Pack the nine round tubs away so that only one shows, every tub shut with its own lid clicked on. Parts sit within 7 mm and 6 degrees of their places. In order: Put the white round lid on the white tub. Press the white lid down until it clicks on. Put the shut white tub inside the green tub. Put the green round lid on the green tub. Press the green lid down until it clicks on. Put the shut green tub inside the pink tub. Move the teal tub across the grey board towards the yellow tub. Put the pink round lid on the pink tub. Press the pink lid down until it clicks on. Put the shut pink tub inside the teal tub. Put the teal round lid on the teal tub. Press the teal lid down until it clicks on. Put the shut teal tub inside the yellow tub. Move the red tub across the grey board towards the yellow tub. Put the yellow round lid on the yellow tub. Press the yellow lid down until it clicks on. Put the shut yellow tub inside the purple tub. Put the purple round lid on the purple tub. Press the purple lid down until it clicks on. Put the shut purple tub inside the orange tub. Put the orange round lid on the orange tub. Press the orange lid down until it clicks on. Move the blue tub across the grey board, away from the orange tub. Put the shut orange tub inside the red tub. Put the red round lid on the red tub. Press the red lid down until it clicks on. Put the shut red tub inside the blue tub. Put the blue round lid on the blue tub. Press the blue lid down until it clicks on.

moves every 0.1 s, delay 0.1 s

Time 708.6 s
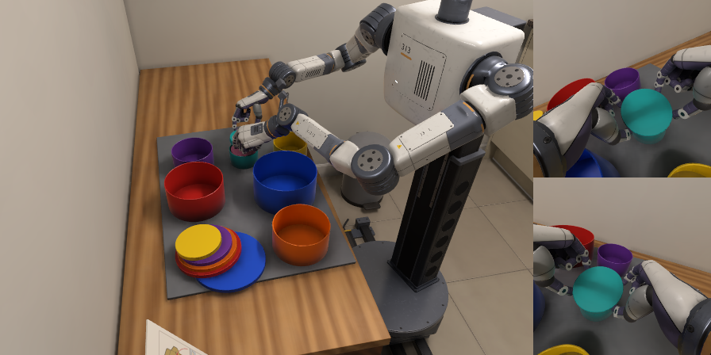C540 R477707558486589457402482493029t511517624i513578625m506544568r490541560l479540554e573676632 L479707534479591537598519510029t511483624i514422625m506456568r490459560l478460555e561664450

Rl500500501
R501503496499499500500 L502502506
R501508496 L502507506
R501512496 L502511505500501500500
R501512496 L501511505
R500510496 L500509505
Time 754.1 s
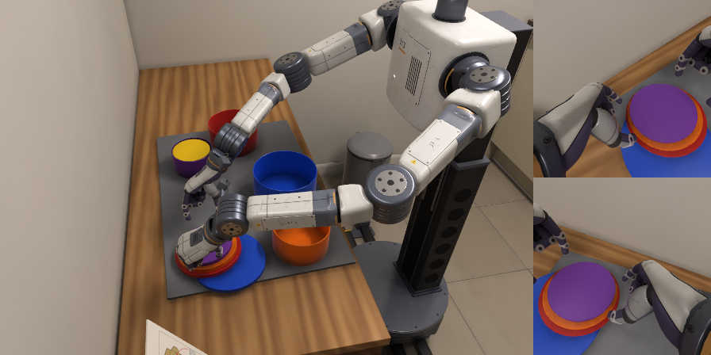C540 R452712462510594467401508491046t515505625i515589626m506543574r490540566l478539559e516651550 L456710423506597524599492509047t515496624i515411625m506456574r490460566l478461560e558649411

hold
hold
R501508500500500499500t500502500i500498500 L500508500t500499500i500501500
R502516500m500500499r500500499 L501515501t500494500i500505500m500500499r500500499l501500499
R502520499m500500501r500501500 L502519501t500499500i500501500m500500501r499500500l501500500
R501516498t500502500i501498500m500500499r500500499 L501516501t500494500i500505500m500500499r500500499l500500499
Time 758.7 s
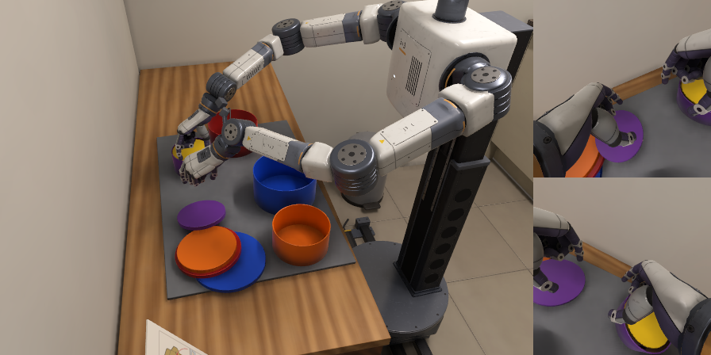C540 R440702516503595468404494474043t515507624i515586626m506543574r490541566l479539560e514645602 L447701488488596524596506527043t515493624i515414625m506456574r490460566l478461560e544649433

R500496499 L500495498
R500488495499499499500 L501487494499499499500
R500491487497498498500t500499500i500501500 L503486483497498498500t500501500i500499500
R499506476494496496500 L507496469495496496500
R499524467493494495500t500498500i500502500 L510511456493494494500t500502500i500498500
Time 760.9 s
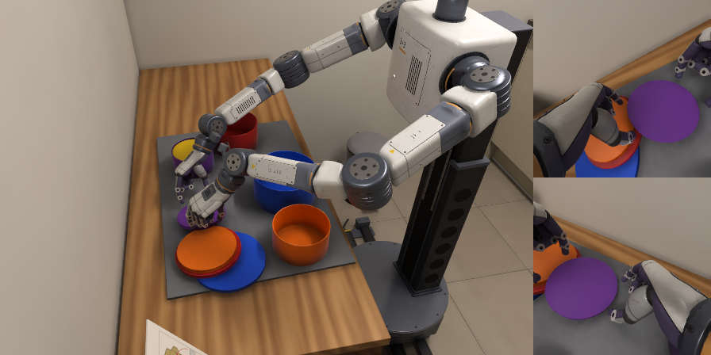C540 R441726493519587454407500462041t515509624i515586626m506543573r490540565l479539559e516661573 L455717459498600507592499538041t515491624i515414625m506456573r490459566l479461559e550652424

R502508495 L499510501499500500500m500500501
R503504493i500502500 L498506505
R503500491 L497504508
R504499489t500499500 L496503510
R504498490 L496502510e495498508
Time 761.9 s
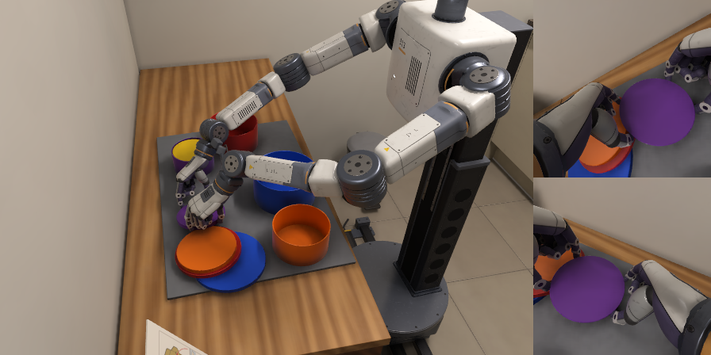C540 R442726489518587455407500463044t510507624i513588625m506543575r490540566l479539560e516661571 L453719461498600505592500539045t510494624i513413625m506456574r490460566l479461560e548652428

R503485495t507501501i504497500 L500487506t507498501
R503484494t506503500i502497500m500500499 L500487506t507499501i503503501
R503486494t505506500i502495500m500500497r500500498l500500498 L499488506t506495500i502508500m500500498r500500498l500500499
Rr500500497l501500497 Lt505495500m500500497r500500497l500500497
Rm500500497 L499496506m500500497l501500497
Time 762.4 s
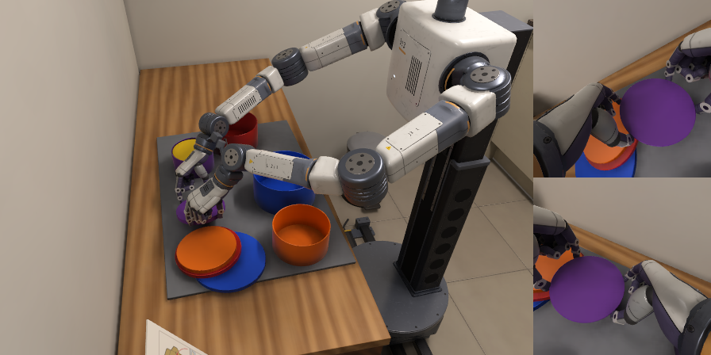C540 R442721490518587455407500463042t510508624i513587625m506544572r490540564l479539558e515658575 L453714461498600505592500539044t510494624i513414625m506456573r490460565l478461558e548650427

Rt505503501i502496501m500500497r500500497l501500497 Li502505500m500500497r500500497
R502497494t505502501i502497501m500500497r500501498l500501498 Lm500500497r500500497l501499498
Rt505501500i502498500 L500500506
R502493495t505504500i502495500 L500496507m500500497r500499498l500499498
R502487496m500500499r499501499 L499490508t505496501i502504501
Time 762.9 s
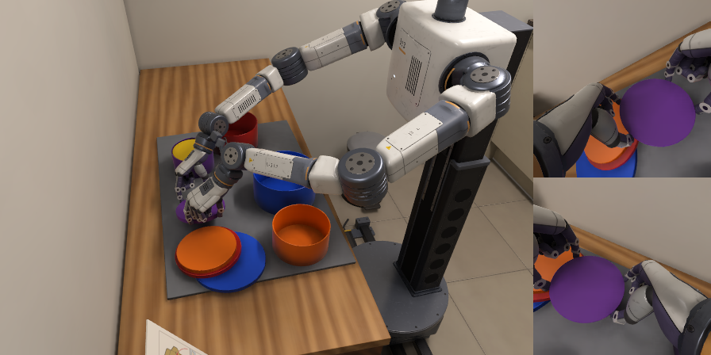C540 R442721490518587455407500463043t510507624i513587625m506544569r491541561l479540555e515658574 L453714461498600505592500539044t510494624i513414625m506456569r490460561l479460555e548650427

R501479501l500500499 L498481513502501501500m500500499
R500472508500499501500t505503501i502497501 L497476519t505497501m500500501l500500501
R499471517501499502500t505502501i502498501 L497476528503501502500t506495500i502506500
R498474525502499503500m500500501r500500501l500500501e497484530 L495479536503501503500m500499500l501500500e491492513
R497479530502500503500t506504500i503496500e499486531 L495484541503501504500m500500499r500499499l500500499e490494517
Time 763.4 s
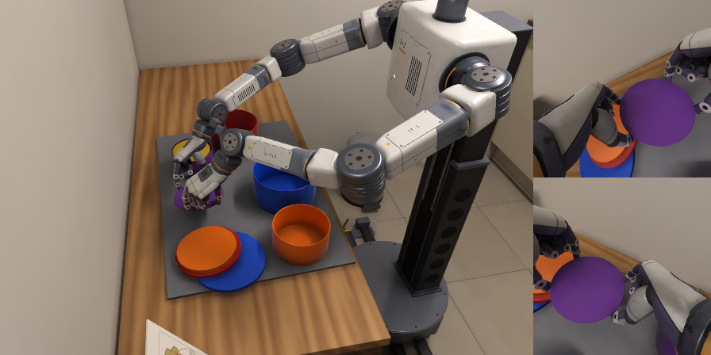C540 R441711495516588456407499463043t509507624i513587625m506544568r490541560l478540554e513654582 L452705467496600507592501539044t510494624i513414625m506456568r490459560l479460555e547647427

R496482532502500503500t506505500i503495500m500501500r501500500l501500500e501488531 L494488543503502504500e490496521
R496485533501499503500m500500499r500500499e503491529 L494491543503502504500e490499522
R496486533501499504500m500500498 L493491544504501504500t505496501i502504500
R496487534502499504500t506503501i502496501m500500499 L493492545504501504500t505497501m500500501r500500501l501500501
R496488534502500504500t506502501i502497501 L494494545504501504500t505498501i502503501m500500502r500501502
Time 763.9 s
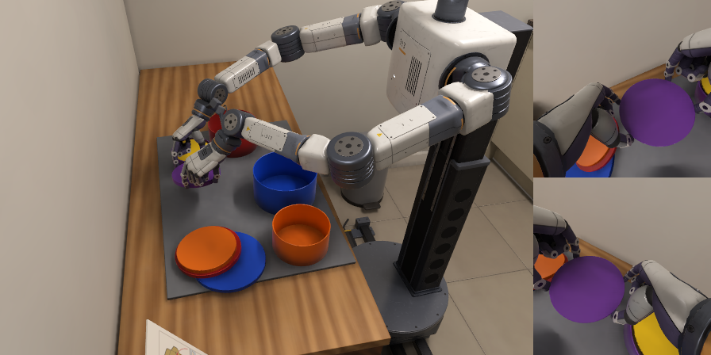C540 R438704513511591460407495464042t510508624i513587625m506544567r490541560l479540555e514648596 L449700484490599511592505538045t510495624i513414625m506456567r490458560l478460554e542646435

R496490535502500504500t505501501i502498501m500500502r500500501l500500501 L494497546504501505500t506497501l500501502
R496493535502499504500t505504500i502496500 L494498546504501505500t506495501i503505501
R495494535502499504500i502495500m500500501r500501500 L493499546504501505500t506494501i503506500r499500499l500500499e493501532
R495495535502499504500t506505500m500500499r500500499l500500499 L493499546503502504500m500500499e494499534
R496495535502500504500m500500498r500500498 L493500546503502504500m500500498r500499498e495500535
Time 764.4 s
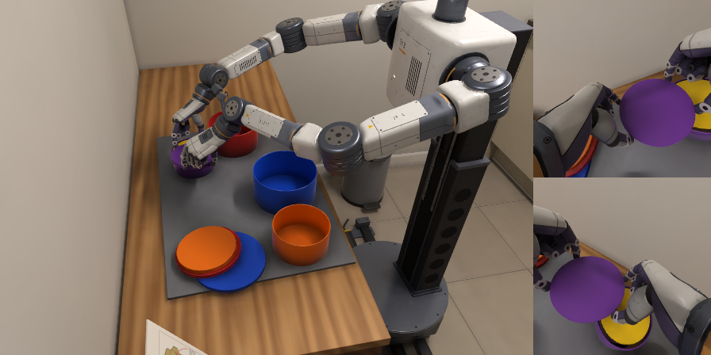C540 R434701534504593464407490464043t509508624i513587625m506544569r490542561l478540555e518646611 L445699505483597516592510538044t509494624i513414625m506456569r490459561l478460555e538647451

R496496535502499504500 L494500546504501505500e496502536
R497498532502499503500t506503501i503496501 L495502543504501505500
R497501527502499503500i502497501r500500501 L495504538503501504500m500500499
R498504520t505502501m500500501l501500501 L496506532502501503500
R499506513501500502500t506504500i503495500 L497506525502501502500
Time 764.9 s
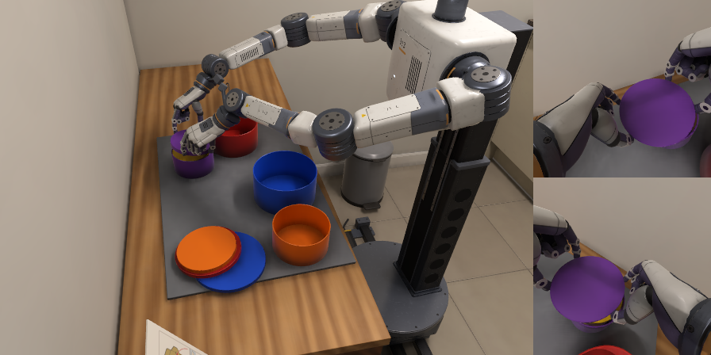C540 R431700550498595468408486463043t510508624i513588626m506544567r490541560l478540554e522645618 L442700521478596519592513538044t509494624i513414625m506456567r490458560l479460554e537648466

R500505506 L499505518502501502500
Rt506505500m500500499r500501499l500500499
hold
Rt505503501i502496501
Rt505502501i502497501m500500501
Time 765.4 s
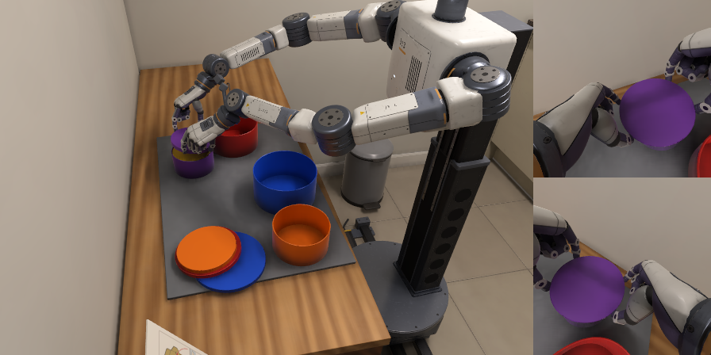C540 R430702553497595469408485464043t509508624i513587625m506544567r490542560l479540554e523646619 L442702524477595520591514538044t509494624i513414625m506456567r490458560l479460554e538649469

R502501495t505501501i502498501m500500502r500499501l500500501 L500500506
R501506495498499499500t506504500i503496500 L500504507
R501511496t506505500i503495500e499504496 L500509507500501500500
R501514495m500500499r500500499l501500500e500504496 L500511507
R502512495499499500500 L500510506
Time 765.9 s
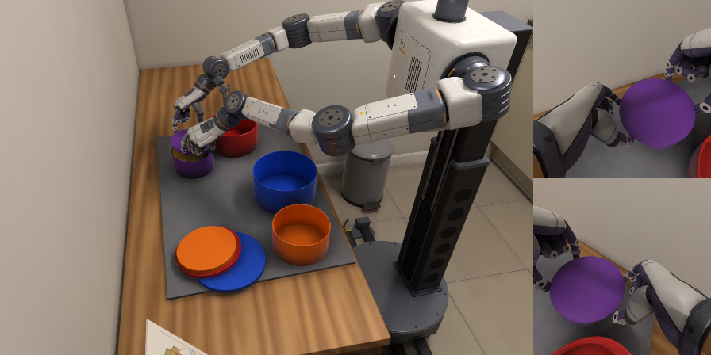C540 R430705554498595468408486464043t510508624i513587625m506544569r490541561l478540555e523647618 L441705524477595520591514538044t509494624i513414625m506456567r490458560l479460554e538650471

R501508493t506503501i502496501 L499507505
R500505493t506502501i502497501 L498504505
R499503492t505501501i502498501m500500501r500500501l500500501 L497501504
R498502493t505504500i502496500 L497500504
R498502492500499497500i502495500 L496501504501501498500
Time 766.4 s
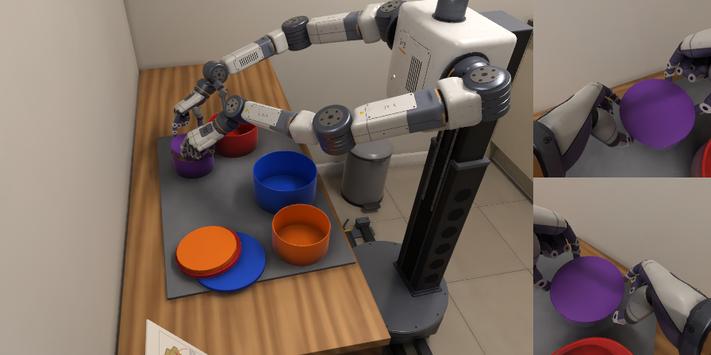C540 R429708553497595468408485464043t510507624i513588626m506544568r490541561l479540555e522648617 L440707524477595519591514538044t509494624i513414625m506456567r490458560l479460554e539651472

R498503493502499494500t505505500m500500499r500500499l500500499 L496502505503501495500
R498504493502499492500 L496503505504501493500
R498504493502499492500t505504501 L496503504504501493500
R498504492502499492500t505503501i502497501 L497502505503501495500
R498504493502499493500 L498501505502501497500
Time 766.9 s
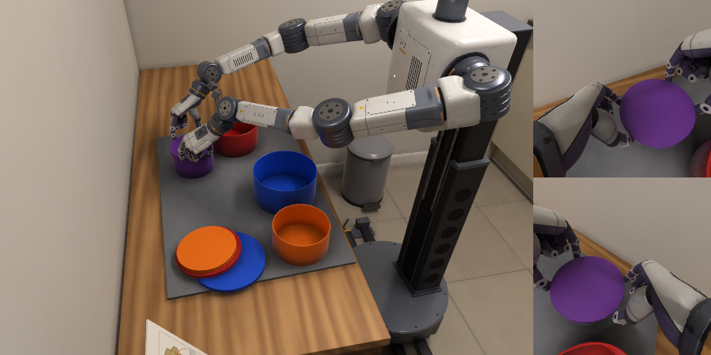C540 R428709552508595471407496463043t510507624i513587625m506544567r490541560l478540554e519648610 L439709523487596523592504538045t509495624i513414625m506456567r490458560l479460554e539649479

R499503493502499495500i503496500m500500501r499500501l500500501
Rt506505500r499500500 Le498493504
R501500494m500500499l500501500 L500499506
R502501494r500501499 L500500506
R502502494i502497501 L500502506
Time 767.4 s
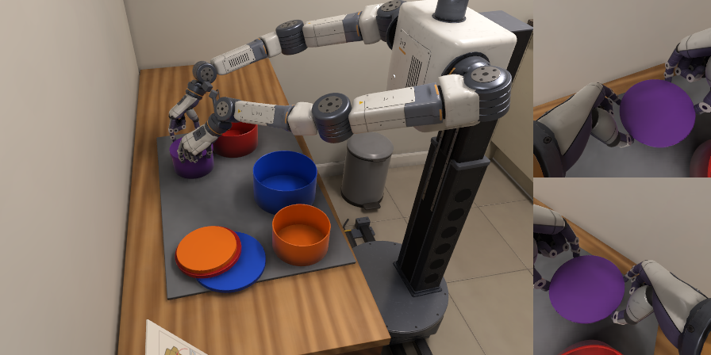C540 R428710552511596473407501463043t510507624i513587625m506544567r490541560l478541555e518648608 L439710523488596524592502538045t510495624i513414625m506456567r490458560l479460554e538647480

R500503498t506503501m500500501l501500500 L501502502t503497500i501503500
R497502505t506501501i502499501m500500504r500500502l501499502 L504501496t499500500i500501500e497500480
R496501510t505498500i502502500m500500506r500501503l501499504 L506500491t500502500i500498500
R496500510t504497500i501503500m500500506r500498506l500500503 L505500488i500499500
R498496508500500501500t501497500r500498504l500500502 L504497492t501500500i500496500m500500502r500501502l500500501
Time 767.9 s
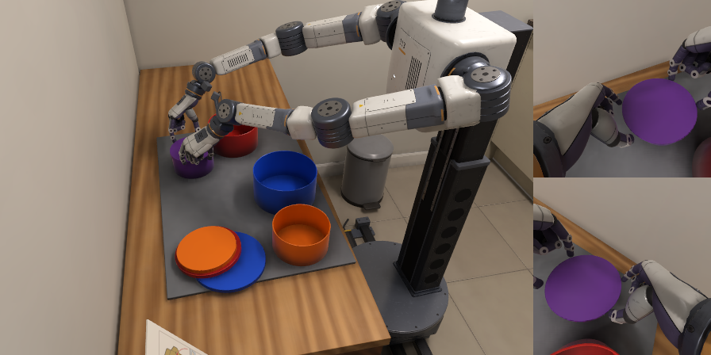C540 R426711555512596473407501462045t515506624i515588625m506544572r490542563l479540558e517648607 L441710521487596524593503538046t510496624i513413625m506456567r490458560l479460554e537647472

R500491504500500502500r500498503l500500502 L503492498500500502500t503499500i501497500m500500505r500502503l500500502
R503488498499500502500r500500501l500499502 L500489505502500503500t504500500i502498500m500500506r500502503
R505490490496500500500l500499501 L497491512504500503500t504501500m500500505r500501503l500500502
R506495485494500498500 L495495515506500502500
R505500486494500497500 L495500514506500502500r500500502l500500502
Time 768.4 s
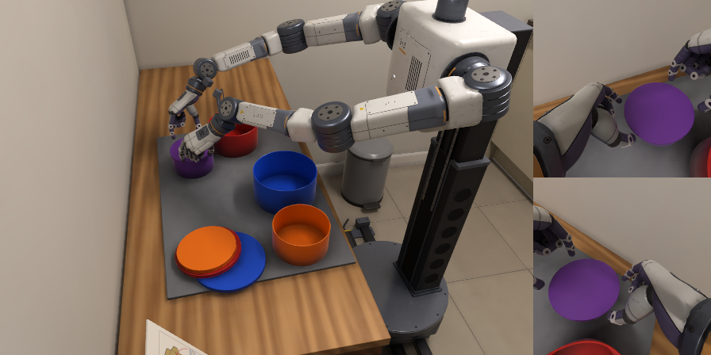C540 R428707553511594469407499463047t515504624i515589626m506544574r490540566l478539559e518648609 L440706524484595528592504538048t514496624i515410625m506456573r490460564l478460557e537647471

R504505490495500498500l501500500 L496505509505500502500t501500500m500500501r500500502
R502509495 L498509504
R501511499 L499510501r500499501l501501502
R501513499 L499511500
R500517499 L499514501
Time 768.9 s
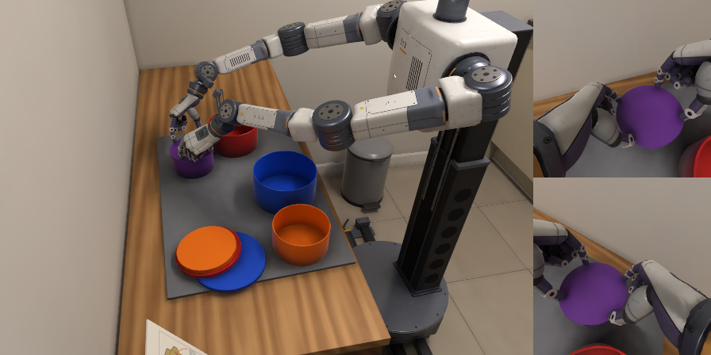C540 R429708550512593465407498463047t515504624i515589626m506544574r490540566l479539559e519650608 L439708526482593533592504538048t515496624i515410625m506456574r491460566l479461560e538648474

R500520499e500505496 L498517501
R500522499 L498518501
hold
R500518499 L497514502
R499510498t500503501 L496506502t498497501
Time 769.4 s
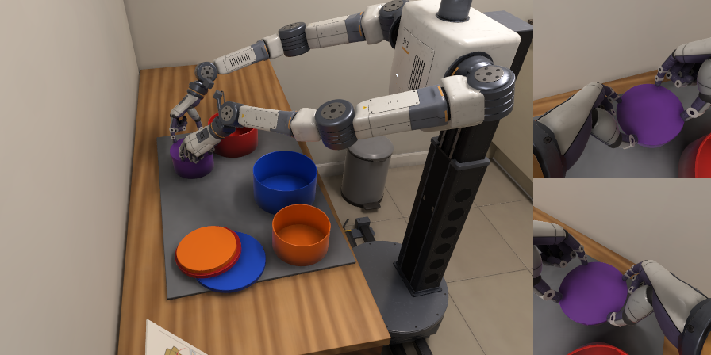C540 R429709551512593465407498463051t515501624i515591625m506544574r490540566l479539559e518650607 L440709526483593533593503538050t516498624i515410625m506456574r491460566l479461560e538649475

R499503498 L496500502t497497501i500501501
R499497498t500508501i500493501m500500499r500500499l500500499 L497494502t498496501
R499494502501500500500m500500497r500500497l500500497 L499492498498499501500
R497492507503500501500i500494500 L503491491496499500500t500496500
R495495513505500502500t500504500m500500497r500500497 L506495486494500499500t501499500
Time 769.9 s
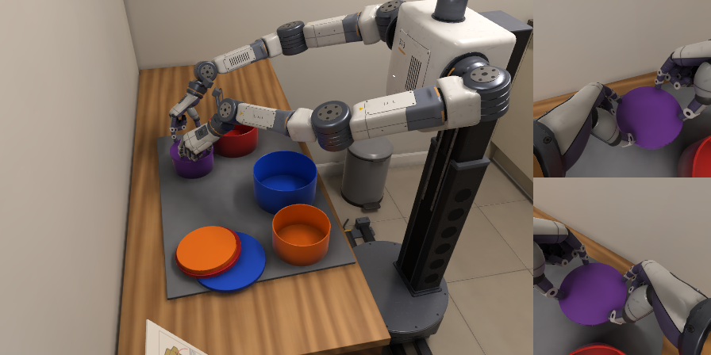C540 R428708551513593466407499463043t515507625i515585626m506544572r490540564l479539558e519649609 L439707526483593532592504538047t514495625i515411626m506456574r491460566l479461560e538648473

R494500515507500503500t500497499i500505499m500500503r500500502l500500502 L506499485494500498500t501501500
R495503512506500502500r500500502l500500502 L504503488495500498500
R497503507i500505500 L502503494
Rt500498500r500500501l500500501
Rr500500501
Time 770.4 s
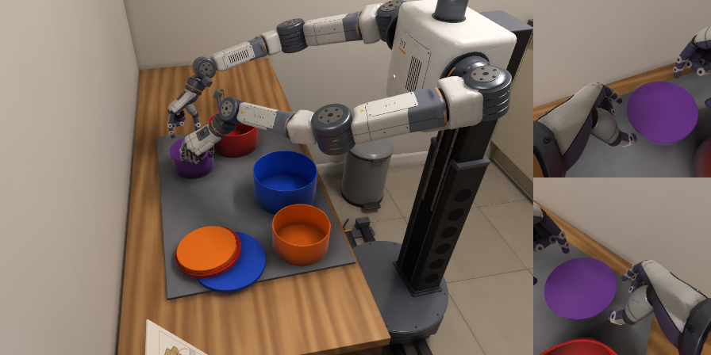C540 R426708556510596473407499462047t515505624i515589625m506544574r490540565l478539559e518647609 L441707520485596525592505538047t515496625i515411626m506456574r491460566l479461560e537647468

R500499500
hold
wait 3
R500500500
hold
hold
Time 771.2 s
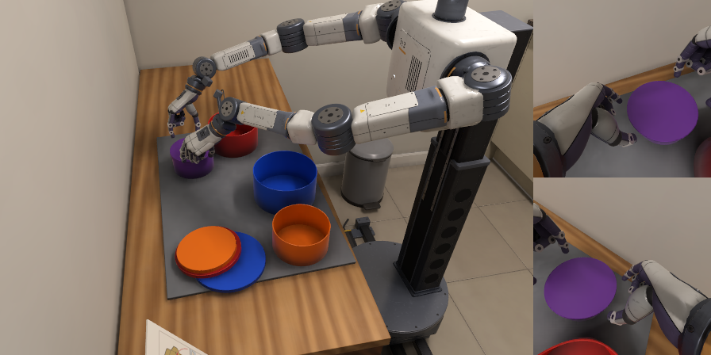C540 R426708556510596473407499462048t515504624i515590626m506544574r490540566l478539559e518647609 L441707520485596525592504538047t515496625i515411626m506456574r491460566l479461560e537647468

R500506499t500502500i500498500 L499507500500500498500t500498500i500503500
R501511497t500507500i500494500m500500498r500501498l501500499 L498513500
R502513496t500502500i500499500m500500499r500501500l501500500 L497515501501499498500
R502510496t500506500i500494500m500500498r500500499l501500499 L497511503t500501500i500499500
R503506493499502500500t500499500i500501500m500500501r500500501l500500501 L497506506502498500500t500496500i500504500m500500498r500500498l500500498
R505502490497503499500 L497503511502497501500t500501500i500499500m500500501r499500500l500500499
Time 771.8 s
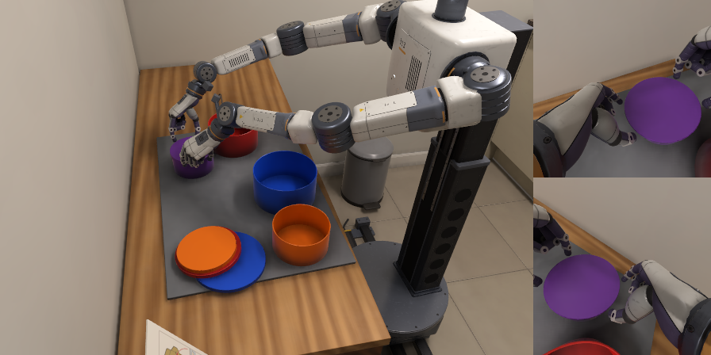C540 R427711555510596473407499462042t515508624i515586626m506544573r490541565l479539559e518649608 L440711521487596526592502539044t515494625i515413626m506456574r491460566l479461560e538649473

R505500488496505499500r500500501 L496501513504496502500t500497500i500504500m500500499r500500499l500500499
R506500487495505498500e501498503 L496500514504495502500t502495500i500504500m500500497r500500497l500500498e502495521
R504500487 L497498511t507494500i501505500
R503498489 L498496510502499501500t511494501m500500497l501500497
R502496491t509503501i503496501 L499495509m500500497r500500497
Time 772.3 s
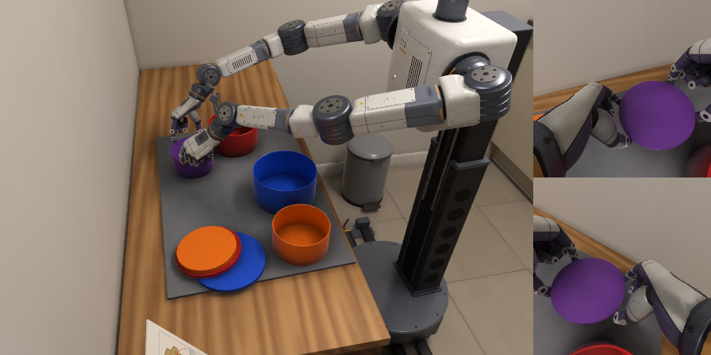C540 R428712552509594468405499469044t507507624i513589625m506544574r490540566l479539560e519648610 L439712524484595529590502545044t505494623i513414625m506456571r490460562l479461557e539648480

R503492491t509508501i503491501m500500497r500500497l500500498 L500491508t513494501m500500497l501499498
R505487490t509507501l501500497 L502485507
R507483487m500500497r500500497 L505481505t513495501i502505500m500500497r500499498l500499498
R512482482t510505501m500500497r500500497l501501497 L509479500
R515482477 L513480495
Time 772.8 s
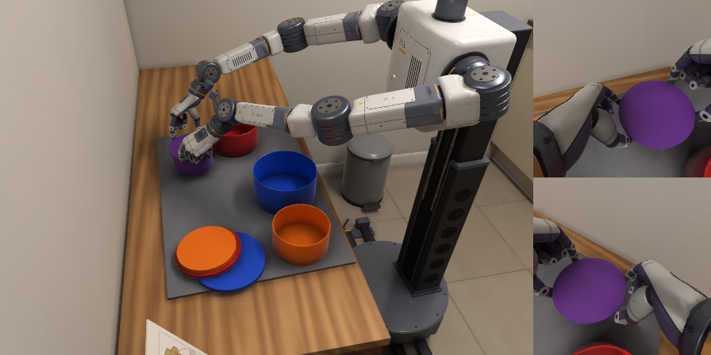C540 R429707551509594468405499469043t506509624i512590625m506544571r490540563l479539557e519646612 L439708523484594529590502544044t506494624i513414625m506456566r491459559l479460554e537646472

R517485476m500500497r500500497l500500498 L515482493i502505500m500499499r499499499l500499499
R517488477m500500497r500500497l500500498 L514486494
R513493482 L510491499
Rt511506501m500500497r500501498l500501498
hold
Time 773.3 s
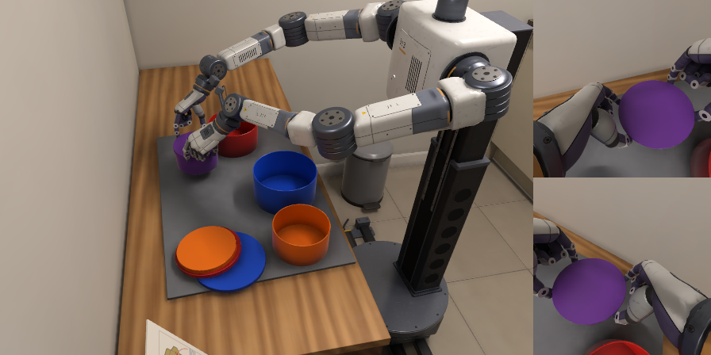C540 R434702545509594468405499469043t506508624i512590625m506544567r490540559l479540553e520643615 L445702517484594529590502545044t506494624i512414625m506455565r490458558l479459553e537645459

hold
Rr499501499
hold
R506496489 L503494506
R510491485 L506489503e499493491
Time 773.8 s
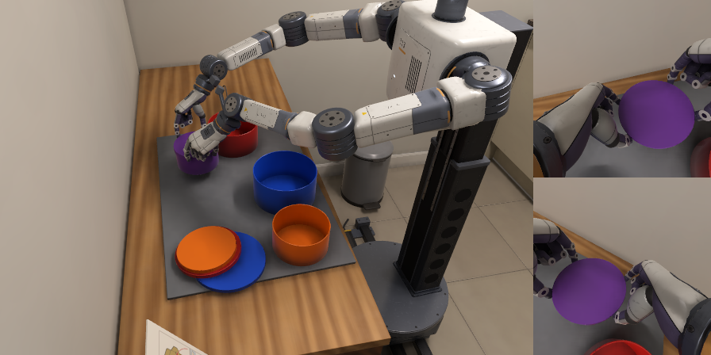C540 R434702545509594468405499469043t506508624i512590625m506544565r490542557l479541552e520643615 L445702517484594529590501544044t506494624i512414625m506455565r490458558l479459553e537645459

R515485480 L512483496e499489479
R522480473499500500500e500489505 L518478490
R527477467e499487504 L523476484
R530476464e499488503 L526475481501502500500
R532477463498500499500e498492500 L528476479
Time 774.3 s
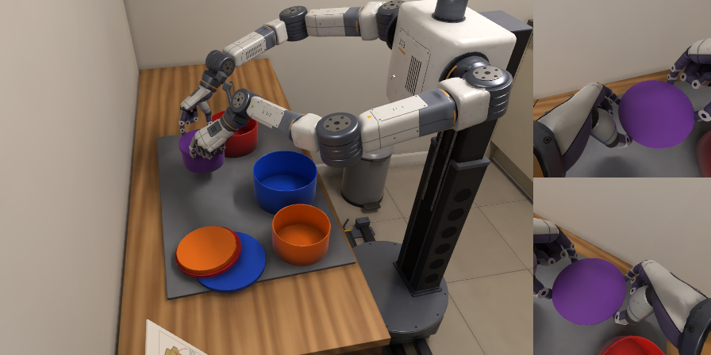C540 R443693537508594468405498470043t505508624i512590625m506544565r490542557l478541552e520638618 L453694509484595529590502544044t506494624i512413625m506455565r490458558l479459553e538640443

R532478463t513506501m500501500e497492498 L528476479t509496501i503505501
R532477463498500499500 L528476479502502500500
R532477463499500499500 L528476479
R533478462499500499500 L529477478
R534480461 L529480477501502500500
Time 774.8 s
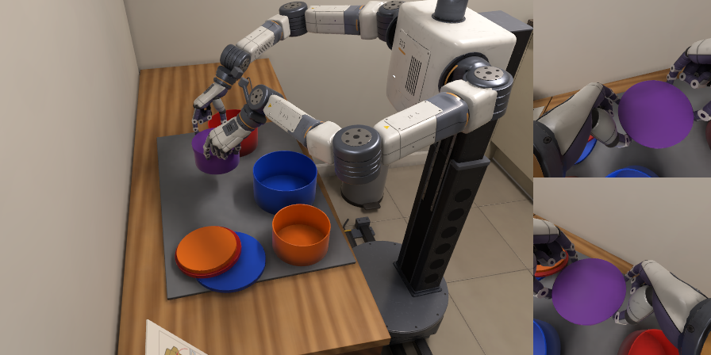C540 R456684524509594468404499472044t506508624i512589625m506545565r490542557l478541552e519635617 L466684496485594529590501543044t505493623i512412625m506455565r490458558l479459553e545635424

R535485461498500500500 L530485477
R535489460498501499500 L531489476501503500500e522492467
R536494460 L531493476e525492466
R536496459499500499500 L532496475
R537498459499500500500t509507501 L532498475501503500500
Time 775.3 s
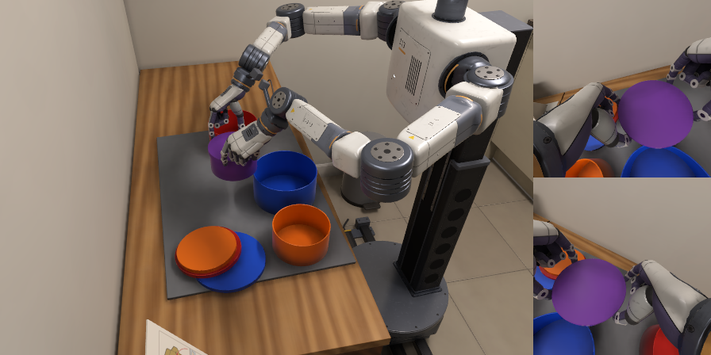C540 R471680509509594467404500474044t505507623i512589625m506545565r490542557l478541552e516636611 L481680481486595529591501541044t505493623i512412625m506455565r490458558l479459553e557632407

R536498459e489504474 L532498475
R537499460498500499500e489503471 L531498475
R537499460498500499500e489503469 L531498475501503500500
R537498460 L532498474
R537498460499500500500 L532498474
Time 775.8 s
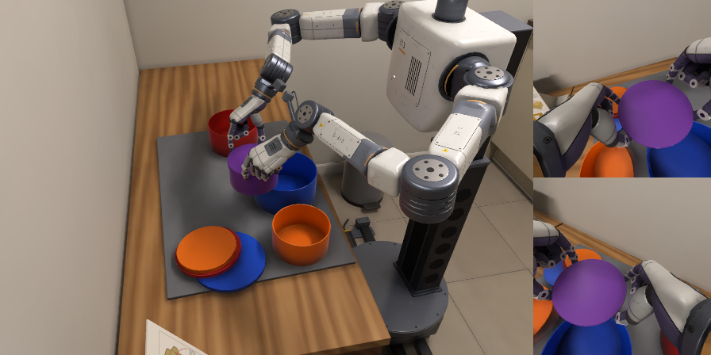C540 R485680494508594466403500476044t504508623i512589625m506545565r490542557l478541552e512637600 L495680466487595529592501540044t505493624i512412625m506455565r490458558l479459553e574631394

R537498460 L532498474501503500500
R537499460499500499500 L532499474e543494479
R536500461 L531499475e544492481
R536501461499500499500 L531500475501503500500
R536503461499500500500 L531502476
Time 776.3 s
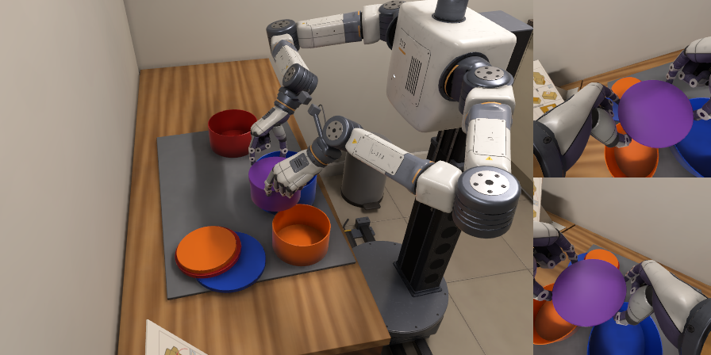C540 R501680478508594467403500477044t504508623i512589625m506545565r490542557l478541552e509640583 L510681451487595529592501538044t505493624i512412625m506455565r490458558l479459553e595629384

R536505462498500500500e499506458 L530506476
R533508465498500500500 L527509479
R528511470 L523512484502503501500
R522512476 L517512490
R516512481 L512512495501503500500
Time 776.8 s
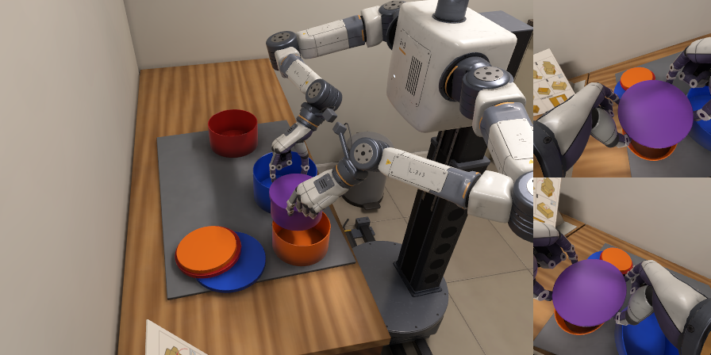C540 R513685466507594466402500479044t504508623i512589625m506545565r490542557l478541552e510644568 L522685438488595530593501537044t505493623i512412625m506455565r490458558l479459553e615628381

R511508486 L507508501
hold
hold
hold
R505504494498499499500 L501503509
R505510494 L501509509
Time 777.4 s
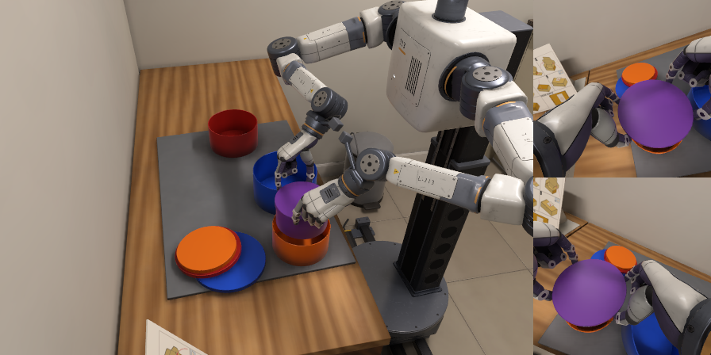C540 R515687464507594466402500479044t504508623i512589625m506545565r490542557l478541552e511646565 L524688436488595529593500536044t505493624i512412625m506455565r490458558l479459553e618628380

R505518494 L501517508501502500500
R504522494e504511498 L500523508
R504526494e504512498 L499526508
R503527494e504511498 L499527509
R503525495500497500500e504511497 L499524509500503500500
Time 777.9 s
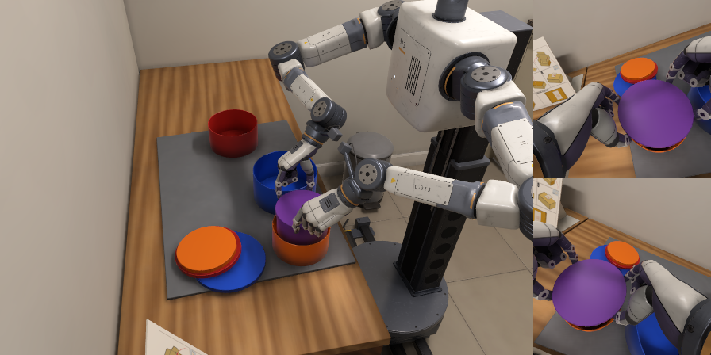C540 R515697464508594466402501479044t504508623i512589625m506545565r490542557l478541552e512651566 L524698436489595529593500536044t505493624i512412625m506455565r490458558l479459553e615631381

R504520495502495501500 L499521508498505500500
R504515495503494501500 L499516508497506499500
R502509497503493501500 L500510505497508499500
R496505510501487501500 L502505492498513499500t507496501r500499499
R491501523500482500500t506507500 L503501480500518500500
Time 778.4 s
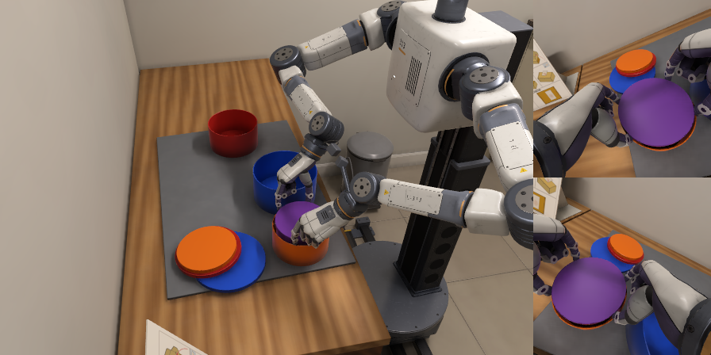C540 R515706465509595471404501473044t508507624i512589625m506545565r490542557l478541552e513652567 L524707435493597525596500530044t510493624i512412625m506455565r490458558l479459553e613633381

R491499522499486500500t501507500i503493500 L503498480500514501500t504494500i503507500
R495499513t502495500i500504499m500500506r500499505l500499504 L501498489t502502500i501497500m500500506r500501505l500501504
Li500495500
Ri500505500m500500506 L500501498m500500506r500501504
Rm500499505r500500502l500500502 Lm500501505r500500502l500500502
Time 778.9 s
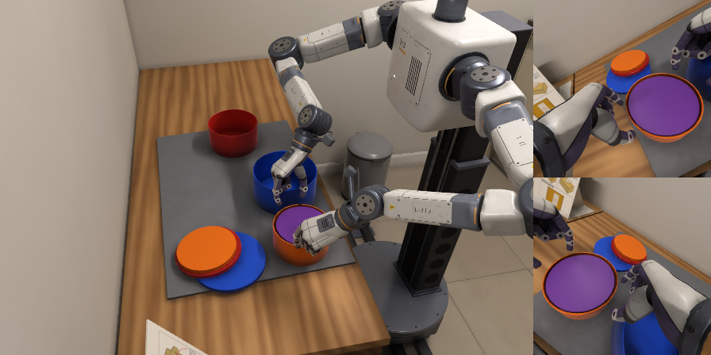C540 R513706471513595472409500459041t515509624i515585625m506545570r490541562l478540556e512651576 L525706430496597525599500515041t515491625i515414626m506456570r490459562l478460556e618630381

Rr500500502 Lr500500502l500500502
Rr500500502l500500502 Lr500500502
R499498500r500500502 L499498500r500500502
R497490499r500500502 L496490499l501501501
R491482499500501500500t500499500i500501500l501500501 L489481498t500502500i500499500r500501501
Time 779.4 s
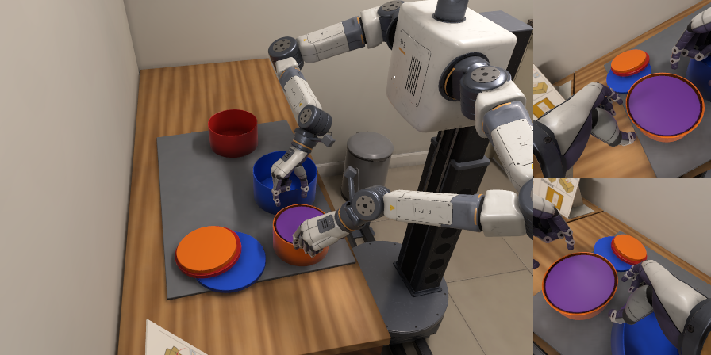C540 R513706471513595472409500459043t515507624i515587625m506543574r490541565l478540558e511650576 L525706430496597526599500515043t515493625i515414626m506457574r490459565l478460558e618630381

R476480498499504499500 L473479497500501499500r500501501
R462486497499507498500t500498500i500502500e497490499 L457484495501501498500t500503500i500498500
R450497495498508497500t500498500l500499501e498493496 L443495493501501498500
R446506493498508497500t500497500i500503500e499497493 L437503492501501498500t500502500i500497500
R445512493498509497500e500501489 L437510492501502498500t500502500
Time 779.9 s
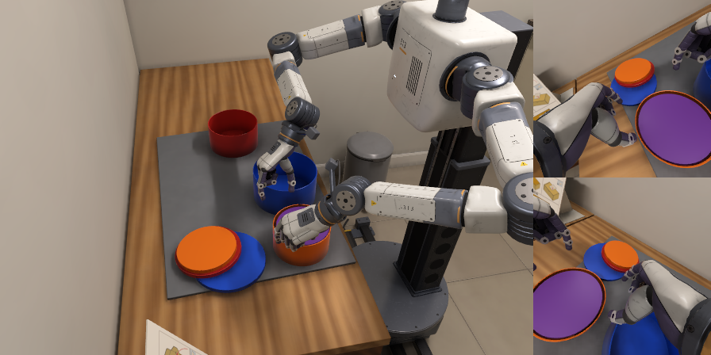C540 R498700469513594469406502466046t515505624i515588625m506543574r490541566l479539560e510646575 L508700427498596527599498514046t515495625i515412626m506457574r490460566l479461559e602631382

R446513494498509498500t500497500i500503500e501504486 L438511492501502498500t500503500i500497500
R446514495498509498500e502506483 L438512492501501498500
R446515495498509498500t500497500i500502500e503506481 L438512492501501498500t500503500i500497500
R446515494498509498500e503505475 L438512492
R449516495499509498500t500498500i500502500e504504471 L441513492501501499500t500502500
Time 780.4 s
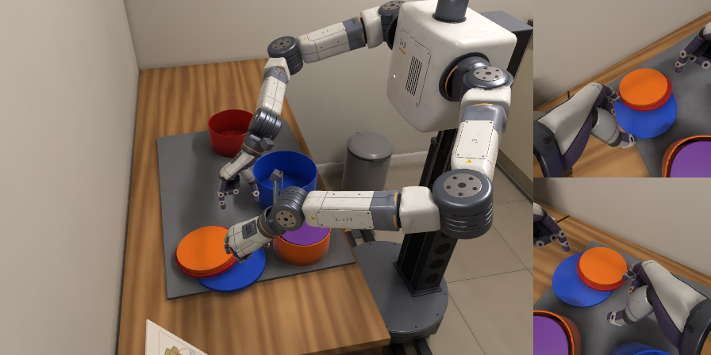C540 R472706466513593465402506480051t515502624i515592625m506543574r490541566l478539560e511648567 L478705423503596529599493511052t515499625i515408626m506457574r490460566l479461559e576636393

R456516495499508498500e506505471 L449515493500501499500
R465517496499507498500t500499500e507506471 L459515494500501499500i500499500
R475517497499505499500t500499500 L472516496500500499500
R485514498499503500500 L483514497
R493508499 L492510498
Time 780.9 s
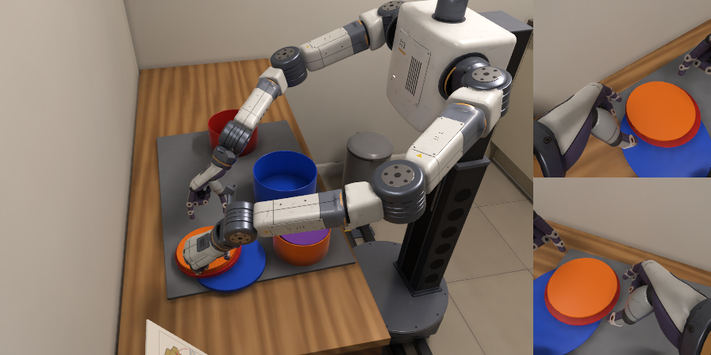C540 R454714464512592462401509491054t515500624i515594626m506543574r490541566l478539560e514651555 L458711421506595530599491509054t515500625i515406626m506457574r490460566l479461559e558643409

R498503500 L497504499
hold
hold
hold
hold
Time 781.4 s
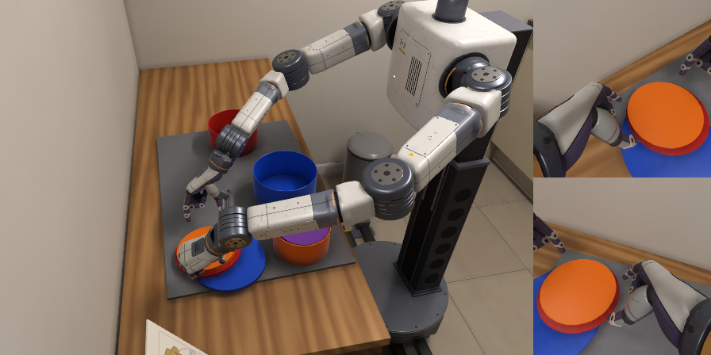C540 R453715464511592461401509491054t515500624i515594626m506543574r490541566l478539560e514651554 L457713420506595530599491509054t515500625i515406626m506457574r490460566l479461559e557644410

R500509498t500501500 L501508499i500501500
R501516497t500505501i500495501m500500499r500500499l501500499 L501515499t500496500i500503500m500500499r500500499
R502519496t500503500i500497500m500500501r500499500l501500500 L502519500t500497500m500499500r500500501
R501516497t500504500i500497500m500500499l501500499 L501517501t500497500m500500499r500500499
R501512498t500504500i500497500m500500497r500500497l500500498 L501513501t500500499m500500501r500500501
R502509496t500501500i500499500m500500499r500501500l500501500 L501510503t500497500i500503500m500500499r500500499
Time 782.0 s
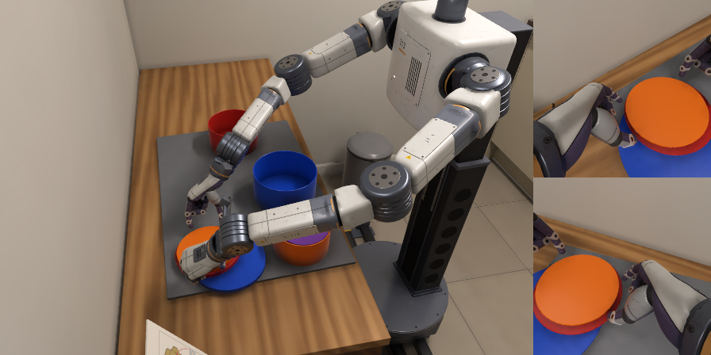C540 R453722462512592462401509491048t515504625i515590626m506544574r490540566l479539559e517655550 L457719420505595530599491509050t515497625i515409626m506456574r490460566l479461559e557648413

R501504493t500498500i500502500m500500501r500500501l500500501 L500505507t500501500i500499500m500500501r500500501
R501502491r500500502 L499502510i500500499
R502501488 L499501511i500499500
R502501488t503498500 L499501510
R502500489t504503500i501498500 L499500507500500500500
